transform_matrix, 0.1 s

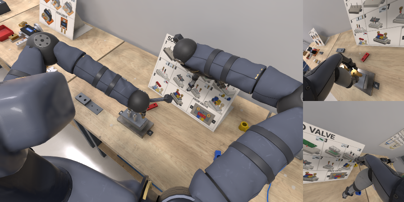R 543 -255 252, 0 0 -100, 50 -87 0, 96, tips 15 -12 123, 21 106 124, 4 106 125, -13 107 122, -28 104 102. L 463 -29 124, -2 0 -100, -94 -35 2, 17, tips 15 -29 124, 24 -59 126, 6 -62 125, -10 -43 56, -22 -42 51. Base. Camera 22 -191 799, 59 16 -79, 23 -97 -3
right matrix: 0.866 0.499 0.002 0.543 0.499 -0.866 0.002 -0.255 0.003 -0.001 -1.000 0.252; gripper: 0.096; thumb: 0.015 -0.012 0.123; index: 0.021 0.106 0.124; middle: 0.004 0.106 0.125; ring: -0.013 0.107 0.122; little: -0.028 0.104 0.102
left matrix: 0.350 -0.937 -0.025 0.463 -0.937 -0.350 0.003 -0.029 -0.012 0.022 -1.000 0.124; gripper: 0.017; thumb: 0.015 -0.029 0.124; index: 0.024 -0.059 0.126; middle: 0.006 -0.062 0.125; ring: -0.010 -0.043 0.056; little: -0.022 -0.042 0.051
base: 0.000 0.000 0.000

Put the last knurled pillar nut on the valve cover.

left matrix: 0.350 -0.937 -0.014 0.462 -0.937 -0.350 -0.002 -0.031 -0.003 0.014 -1.000 0.122; gripper: 0.002; thumb: 0.017 -0.047 0.119; index: 0.022 -0.050 0.122; middle: 0.006 -0.054 0.122
